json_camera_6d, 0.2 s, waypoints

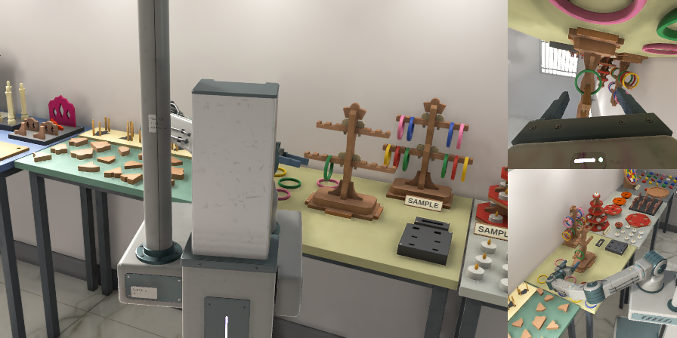R 141 -20 1681, 92 24 -30, 33 -8 94, 90. Base. Camera 692, 4 -93 -36
{"arm": {"position": [0.141, -0.020, 1.681], "rotation": [-0.206, 0.967, 0.150, 0.330, -0.076, 0.941], "gripper": 0.090}, "base": [0.000, 0.000, 0.000]}

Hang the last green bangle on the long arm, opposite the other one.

{"arm": {"position": [0.132, -0.015, 1.705], "rotation": [-0.309, 0.933, 0.186, 0.266, -0.103, 0.959], "gripper": 0.087}, "base": [0.000, 0.000, 0.000]}
